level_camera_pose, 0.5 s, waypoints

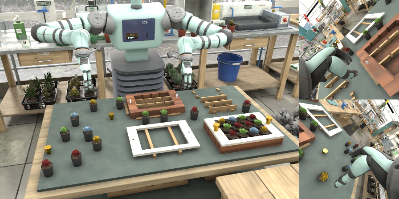R -275 524 1085, 0 100 0, 21 0 -98, 81, tips 13 -10 103, 18 89 104, 3 90 105. L 168 587 1184, -6 100 -6, -18 5 98, 30, tips 12 -18 104, 18 -61 105, 3 -60 105. Base. Camera 699, 0 49 87, 100 0 0
R431631521500600500521500402081t500500500i500500500m500500500 L542647546494600494482505598030t500500500i500500500m500500500 B500500500

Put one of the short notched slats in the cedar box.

L577648549500600499479501598030m500500499
